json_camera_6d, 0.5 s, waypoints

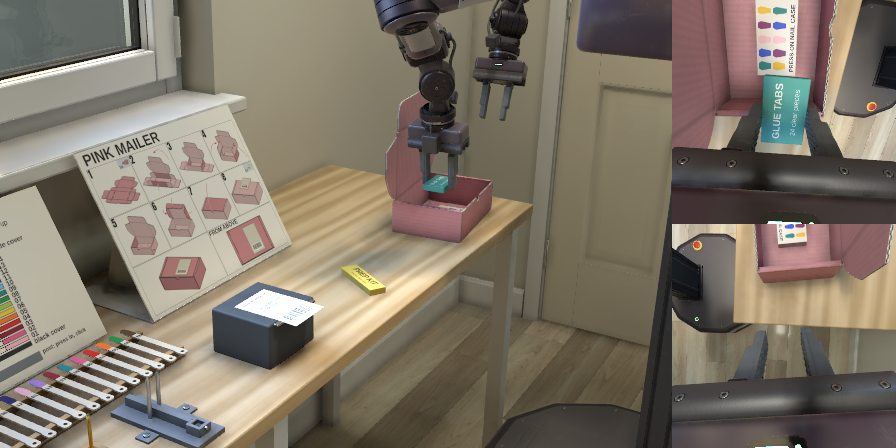R 350 -246 2113, -18 98 -3, -91 -16 38, 34. L 205 -87 1875, 7 87 48, 88 17 -45, 44. Base. Camera 713, 1 -93 -36
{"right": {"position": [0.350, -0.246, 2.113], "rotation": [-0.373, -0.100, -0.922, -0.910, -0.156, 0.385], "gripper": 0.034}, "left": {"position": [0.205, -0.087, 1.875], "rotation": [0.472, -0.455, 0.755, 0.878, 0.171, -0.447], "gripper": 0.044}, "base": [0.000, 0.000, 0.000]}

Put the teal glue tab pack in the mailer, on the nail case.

{"right": {"position": [0.351, -0.246, 2.113], "rotation": [-0.374, -0.099, -0.922, -0.910, -0.156, 0.385], "gripper": 0.034}, "left": {"position": [0.228, -0.113, 1.945], "rotation": [0.421, -0.466, 0.778, 0.904, 0.152, -0.398], "gripper": 0.039}, "base": [0.000, 0.000, 0.000]}
